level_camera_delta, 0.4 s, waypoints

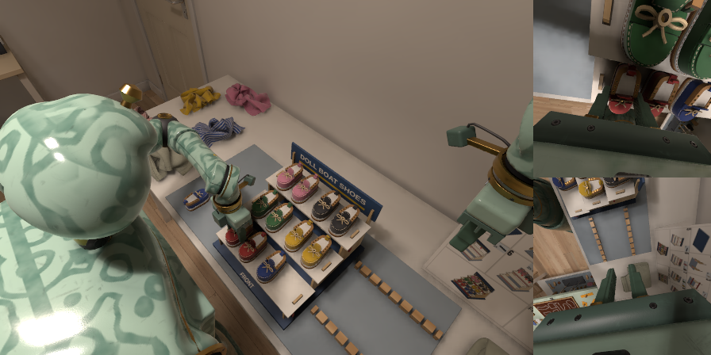R 289 388 214, 0 100 0, 75 0 66, 23. L -96 699 405, 6 100 -7, 65 -9 -75, 40. Base. Camera 799, -2 76 65, 100 2 0

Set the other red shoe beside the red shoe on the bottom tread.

R501501500500501501500 L500501500501499501511 B500500500
